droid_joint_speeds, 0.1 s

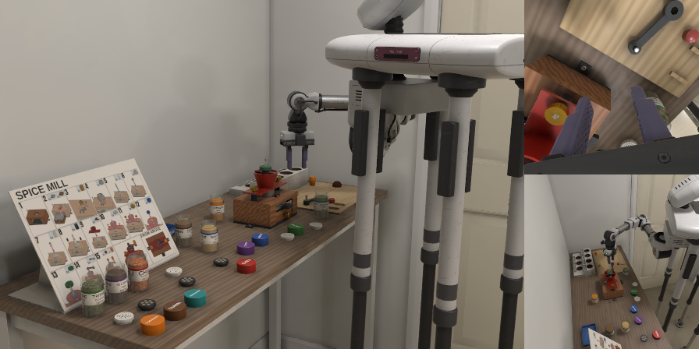R joints 72 98 -81 129 -78 92 -98, 601 -39 159, -1 1 -100, -40 -92 -1, 42. Torso joints 688. Base. Camera -942 1361 620, 76 -61 -23, -63 -78 0

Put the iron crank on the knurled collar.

[0.38, -0.13, -0.31, -0.08, -0.36, -0.14, 0.14, 0.62, 0.000, 0.000, 0.000, 0.00]
